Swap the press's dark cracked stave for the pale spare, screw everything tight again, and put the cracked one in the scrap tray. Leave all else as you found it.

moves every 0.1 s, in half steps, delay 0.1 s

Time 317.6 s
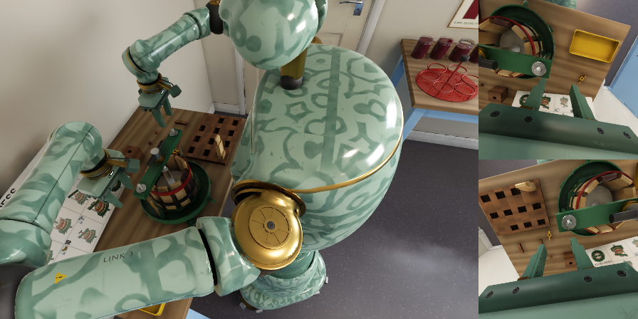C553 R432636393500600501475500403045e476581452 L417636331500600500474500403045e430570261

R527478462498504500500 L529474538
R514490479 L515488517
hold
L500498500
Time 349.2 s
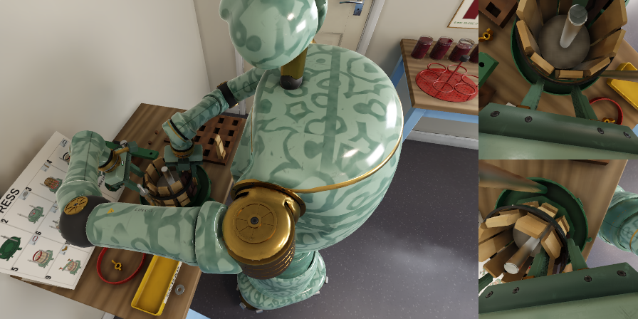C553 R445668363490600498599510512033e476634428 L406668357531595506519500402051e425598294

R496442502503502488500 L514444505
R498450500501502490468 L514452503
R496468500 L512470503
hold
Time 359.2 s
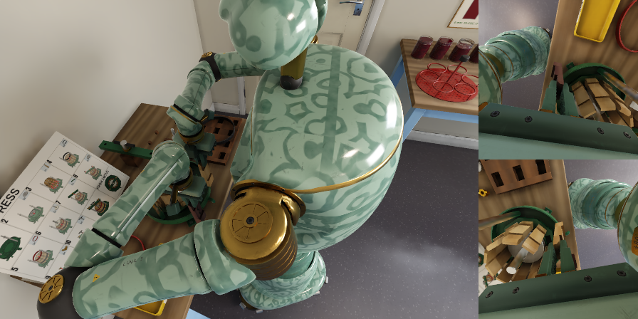C553 R458655360501600500596499473009e465614429 L453665329501600500403501526009e431611258

R433522489e502532474 L480540476
R445532506e511538489 L491532491
R467530510e512532497 L498528500
R485518507500500502500e510520501 L500520500
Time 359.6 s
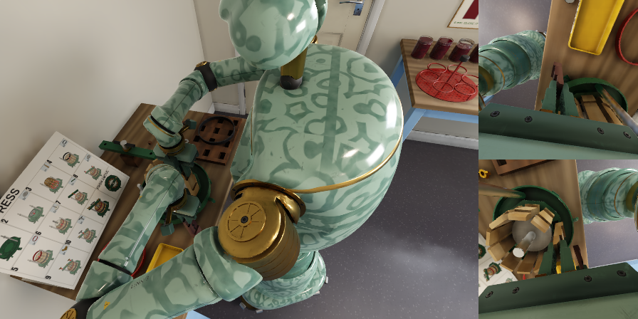C553 R446660356501600500596499473009e466620425 L449675324500600499403501526009e434616254

L502514500502500500521
L502508500
L500502500500500500500
L500500500
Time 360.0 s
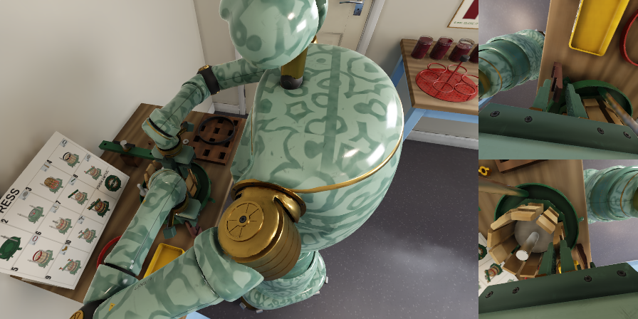C553 R445661357501600500596499473009e467621425 L449678324500600500403500526030e435617253

hold
hold
hold
hold
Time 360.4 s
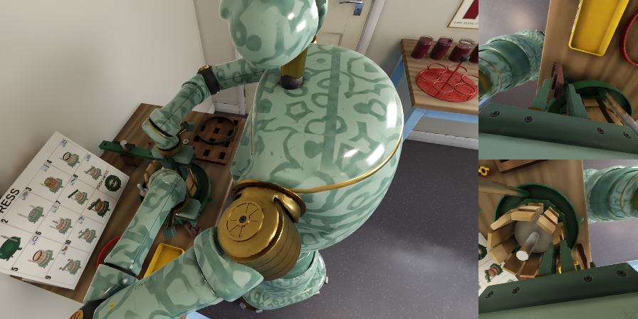C553 R445661357501600500596499473009e467621425 L449678324500600500403500526030e435617254

hold
hold
hold
hold
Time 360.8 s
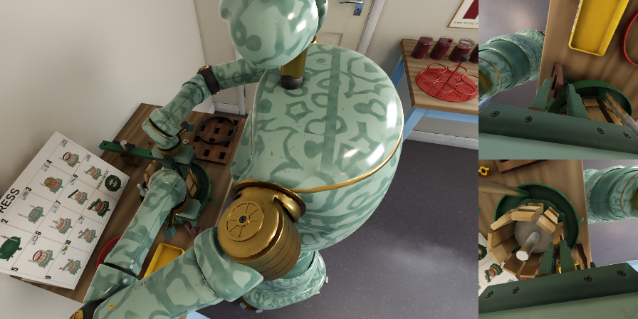C553 R445661357501600500596499473009e467621425 L449678324500600500403500526030e435617254

hold
hold
hold
R500502500
R500504502
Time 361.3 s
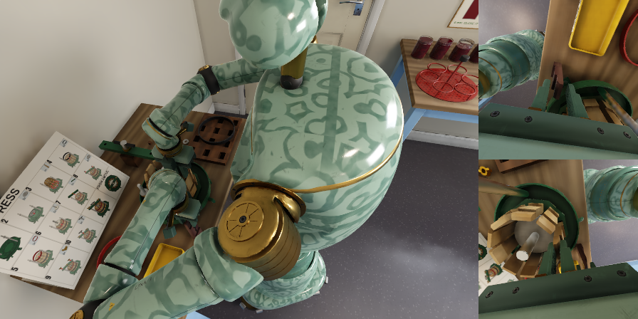C553 R445662357501600500596499473009e467621425 L449678324500600500403500526030e435617254

R500506502
R500508500500500502500
R502510500
R500498500500500500500
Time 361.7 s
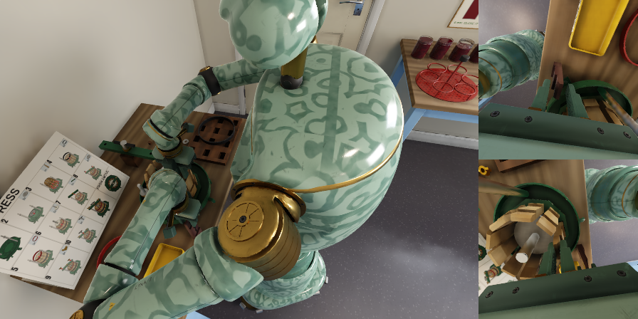C553 R445663357500600500596500473009e467622425 L449678324500600500403500526030e435617254

hold
hold
hold
hold
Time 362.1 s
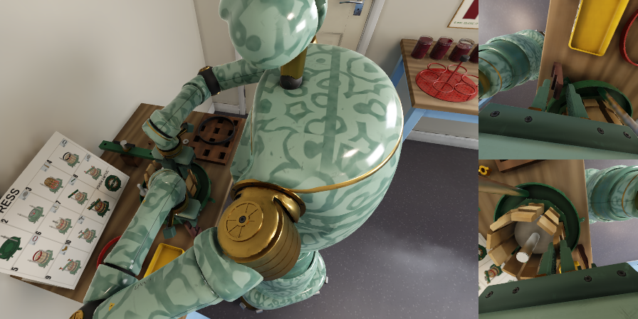C553 R444663357500600500596500473009e467622425 L449678324500600500403500526030e435617254

R502500500
R502498500
R502490500
R502482500
R502486500
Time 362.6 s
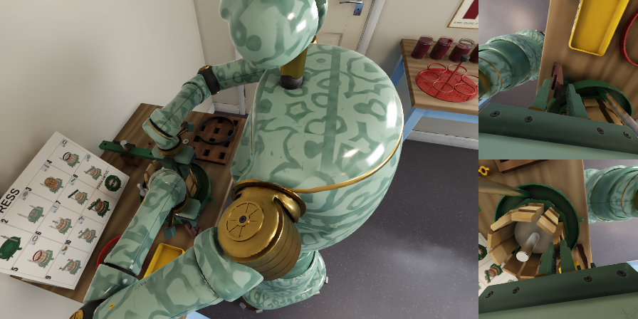C553 R445661357500600500596500473009e467620426 L449678324500600500403500526030e435617254

R500494500
hold
hold
hold
R502502500
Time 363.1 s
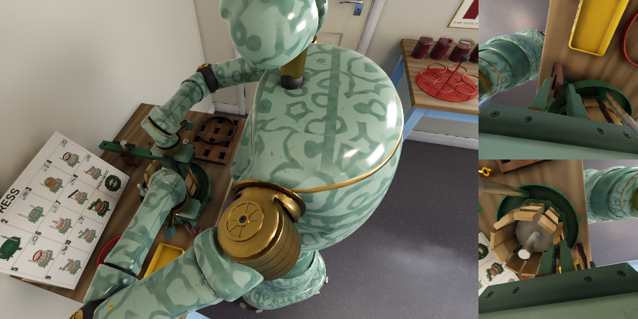C553 R445660357500600500596500473009e466620426 L449678324500600500403500526030e435617254

R502504500
R500506500
R500508500
R502510500
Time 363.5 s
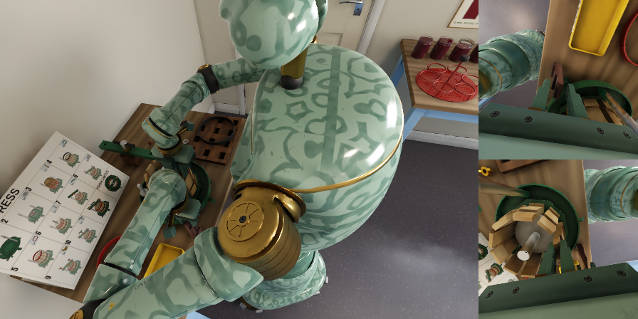C553 R445662357500600500596499473009e467621426 L449678324500600500403500526030e435617254

R502510500
R500510500
R500510500
R500512500
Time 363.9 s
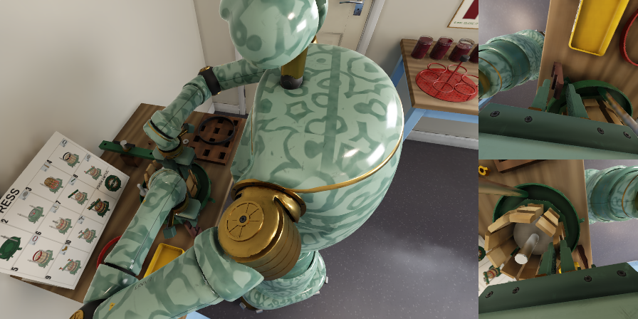C553 R445664357501600500596499473009e468623425 L449678324500600500403500526030e435617254

R500510500500500502500
R500510500500500502519
R500508500
hold
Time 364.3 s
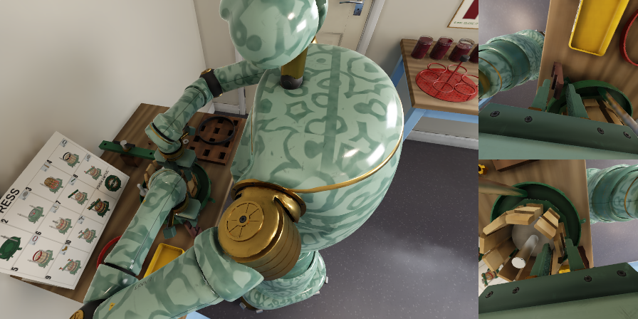C553 R444666357500600500596500473028e469625425 L449678324500600500403500526030e435617254

hold
hold
hold
hold
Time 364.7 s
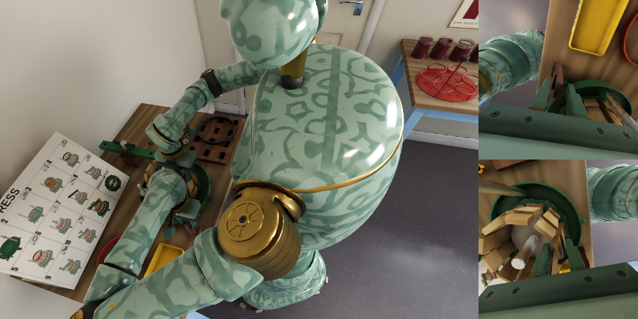C553 R445667357500600500596500473028e469625425 L449678324500600500403500526030e435617254

hold
hold
hold
hold
hold
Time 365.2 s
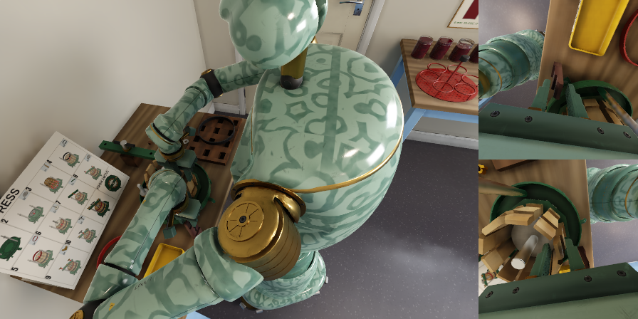C553 R445667358500600500596500473028e469625425 L449678324500600500403500526030e435617254

R502486500 L500486500
R502470500e490480499 L500470500
R500460500e486472501 L502460500
R502458502500500500503e486466503 L500456500500498500520
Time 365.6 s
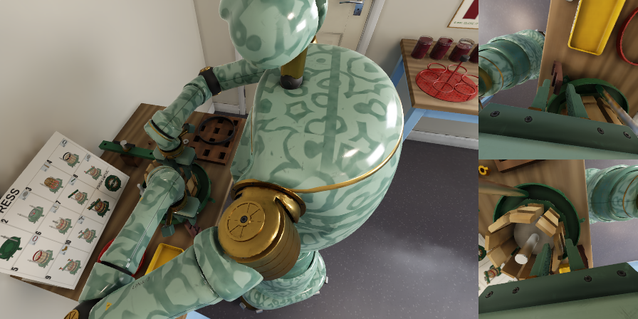C553 R445661357500600500596500473028e467621426 L449672324500600500403500526030e434614254

R509472515500498500500e497478518 L492458503498490500500
R520492534500496500500e513494535 L483460511494478500500
R536502563500492498500e532504560 L470446520492460499500
R550504588500490498500e550506582 L460424527490444501500
